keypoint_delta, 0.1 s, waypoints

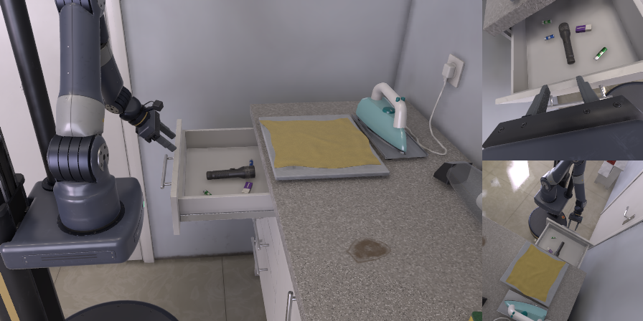R -219 670 1211, 63 75 22, 15 17 -97, 55. Camera 821, 0 52 85, 100 -1 0

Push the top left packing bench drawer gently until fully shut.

R451520500498500500499500500
